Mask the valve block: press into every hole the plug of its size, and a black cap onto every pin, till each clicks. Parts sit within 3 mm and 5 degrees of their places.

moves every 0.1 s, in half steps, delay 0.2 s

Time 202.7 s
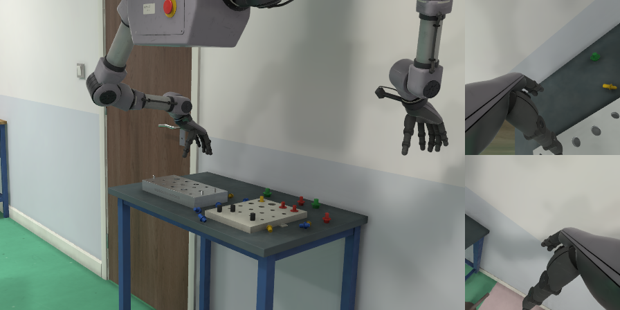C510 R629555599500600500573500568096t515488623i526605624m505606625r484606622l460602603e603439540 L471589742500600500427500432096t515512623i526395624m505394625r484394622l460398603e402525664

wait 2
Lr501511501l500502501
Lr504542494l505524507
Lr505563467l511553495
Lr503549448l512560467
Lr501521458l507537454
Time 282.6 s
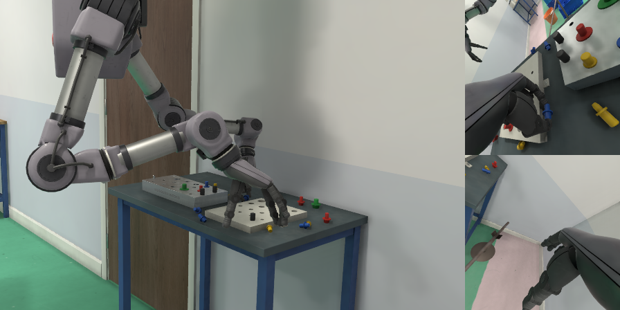C510 R518584519505598482596501529096t515488623i526605624m505606625r484606622l460602603e416555506 L518615697529596500532490594015t514475624i522434625m505456569r489460561l473462555e450545678

L500502564499442498500m500500497r500499497l500499498
L500506564499442498500
L499510562499446498500m500500497r500499498l500499498
L501512549499456498500
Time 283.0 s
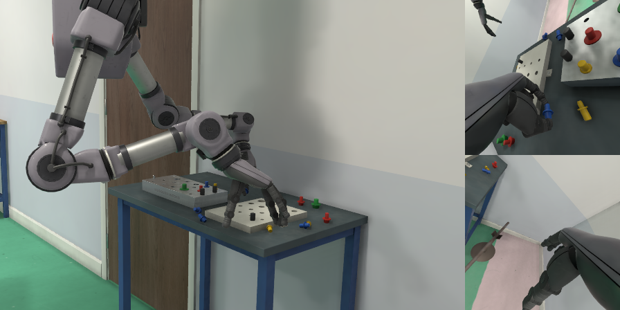C510 R518584519505598482596501529096t515488623i526605624m505606625r484606622l460602603e416555506 L518615712526596512488491599015t515475624i522434625m505456565r488459558l473462553e444544685

L502516537502468499500
L501520521502482499500m500499499r500499499l500499499
L502522506
L502514499
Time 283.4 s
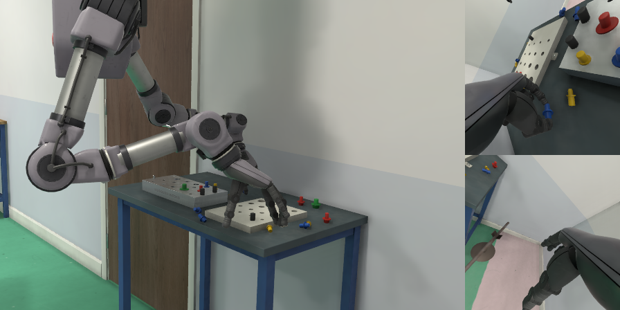C510 R518584519505598482596501529096t515488623i526605624m505606625r484606622l460602603e416555506 L518617720523596518465491593015t515475624i522434625m505456564r488458557l473461551e443542687

L501506497500500500500
hold
hold
Lt501491499i499509498
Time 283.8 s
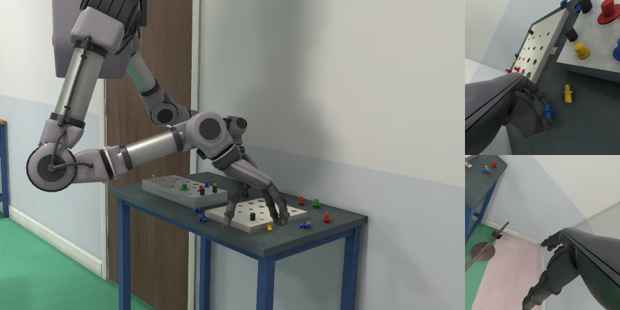C510 R518584519505598482596501529096t515488623i526605624m505606625r484606622l460602603e416555506 L518620720523596518464491593016t515475624i522434625m505455563r488457556l472460551e444542687

Lt501497499i500503499
Lt500501500i500499500
hold
Li500499500
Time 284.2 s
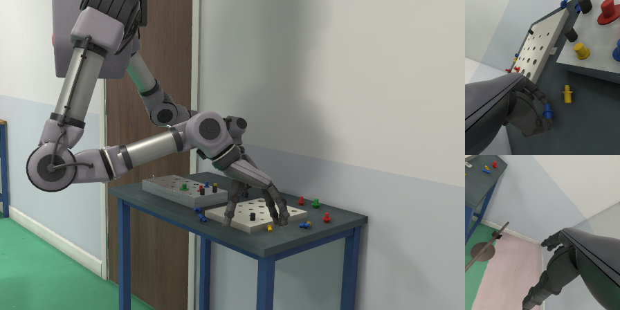C510 R518584519505598482596501529096t515488623i526605624m505606625r484606622l460602603e416555506 L518620720523596518464491593017t514477624i522433626m505455563r488457556l472460551e444542687

Lt500501500
Lt500503500i500497500
Lt500505500i500494500m500501503r500501503l500501502
Lm500501507r500502506l500501504
Lt500501500i500497500m500502507r500502506l500501504
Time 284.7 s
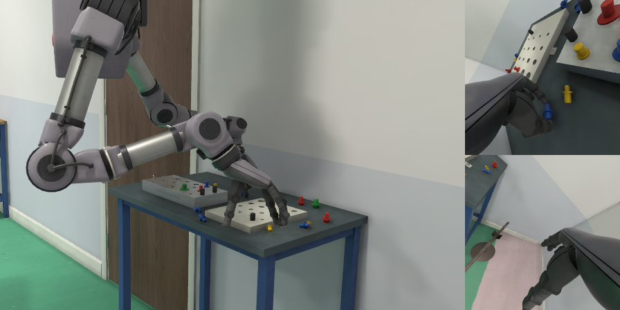C510 R518584519505598482596501529096t515488623i526605624m505606625r484606622l460602603e416555506 L518620720523596518464491593021t514479624i523430626m505455563r488458556l472460551e444542687

Lt501500500m500500506r500501506l500501505
Lm500500504l500501505
Lm500499503r500500503
hold
